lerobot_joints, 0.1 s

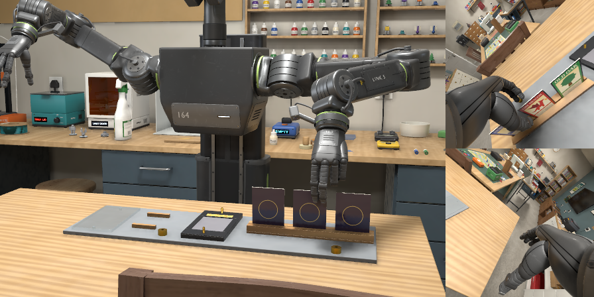R joints 36 119 -18 124 107 -59 25, 387 -389 283, 0 0 -100, 100 0 0, 81, tips 13 -10 103, 18 89 104, 3 90 105, -11 90 102, -24 88 86. L joints 121 81 -126 115 71 -59 44, 480 373 99, -11 -1 -99, -99 -8 11, 38, tips 13 -14 105, 20 -63 106, 5 -66 105, -8 -34 55, -18 -33 50. Torso joints 677. Base. Camera 1484 536 354, -93 -33 -17, -34 94 0
{"right_j1.pos": 36.2, "right_j2.pos": 119.2, "right_j3.pos": -18.5, "right_j4.pos": 123.8, "right_j5.pos": 106.5, "right_j6.pos": -59.2, "right_j7.pos": 24.6, "right_grip.pos": 100, "right_thumb_x.pos": 12.5, "right_thumb_y.pos": -10.4, "right_thumb_z.pos": 103.3, "right_index_x.pos": 17.7, "right_index_y.pos": 89.0, "right_index_z.pos": 104.3, "right_middle_x.pos": 3.3, "right_middle_y.pos": 89.6, "right_middle_z.pos": 105.3, "right_ring_x.pos": -10.5, "right_ring_y.pos": 89.9, "right_ring_z.pos": 102.2, "right_little_x.pos": -23.7, "right_little_y.pos": 87.8, "right_little_z.pos": 85.8, "left_j1.pos": 121.0, "left_j2.pos": 80.9, "left_j3.pos": -126.1, "left_j4.pos": 114.9, "left_j5.pos": 70.9, "left_j6.pos": -59.3, "left_j7.pos": 44.2, "left_grip.pos": 48, "left_thumb_x.pos": 12.8, "left_thumb_y.pos": -13.5, "left_thumb_z.pos": 104.6, "left_index_x.pos": 19.7, "left_index_y.pos": -63.3, "left_index_z.pos": 105.6, "left_middle_x.pos": 5.2, "left_middle_y.pos": -65.5, "left_middle_z.pos": 105.3, "left_ring_x.pos": -8.3, "left_ring_y.pos": -33.5, "left_ring_z.pos": 55.3, "left_little_x.pos": -18.1, "left_little_y.pos": -32.5, "left_little_z.pos": 50.2, "t1.pos": 676.7, "forward.pos": 0.0, "left.pos": 0.0, "turn_left.pos": 0.0}

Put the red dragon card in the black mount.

{"right_j1.pos": 36.2, "right_j2.pos": 119.1, "right_j3.pos": -18.5, "right_j4.pos": 123.8, "right_j5.pos": 106.5, "right_j6.pos": -59.2, "right_j7.pos": 24.6, "right_grip.pos": 100, "right_thumb_x.pos": 12.5, "right_thumb_y.pos": -10.3, "right_thumb_z.pos": 103.3, "right_index_x.pos": 17.8, "right_index_y.pos": 89.0, "right_index_z.pos": 104.3, "right_middle_x.pos": 3.3, "right_middle_y.pos": 89.6, "right_middle_z.pos": 105.3, "right_ring_x.pos": -10.6, "right_ring_y.pos": 89.9, "right_ring_z.pos": 102.2, "right_little_x.pos": -23.7, "right_little_y.pos": 87.8, "right_little_z.pos": 85.8, "left_j1.pos": 120.6, "left_j2.pos": 80.8, "left_j3.pos": -126.3, "left_j4.pos": 114.9, "left_j5.pos": 70.4, "left_j6.pos": -58.7, "left_j7.pos": 44.6, "left_grip.pos": 35, "left_thumb_x.pos": 12.8, "left_thumb_y.pos": -20.0, "left_thumb_z.pos": 104.5, "left_index_x.pos": 19.8, "left_index_y.pos": -58.8, "left_index_z.pos": 105.6, "left_middle_x.pos": 5.3, "left_middle_y.pos": -61.0, "left_middle_z.pos": 105.3, "left_ring_x.pos": -8.3, "left_ring_y.pos": -33.6, "left_ring_z.pos": 55.2, "left_little_x.pos": -18.0, "left_little_y.pos": -32.5, "left_little_z.pos": 50.5, "t1.pos": 676.8, "forward.pos": -0.1, "left.pos": 0.0, "turn_left.pos": 0.0}
